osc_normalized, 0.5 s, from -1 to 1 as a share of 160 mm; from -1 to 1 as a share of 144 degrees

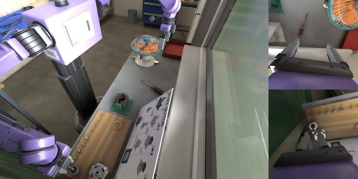R 434 -526 155, 0 0 -100, -14 99 0, 30. L 537 237 311, 0 0 -100, 0 100 0, 94. Base. Camera 721 -513 755, -29 58 -76, 89 46 1

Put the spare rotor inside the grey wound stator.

[0.002, -0.001, -0.186, 0.000, 0.000, 0.000, 0.37, 0.000, 0.000, 0.000, 0.000, 0.000, 0.000, -1.00, 0.000, 0.000, 0.000]
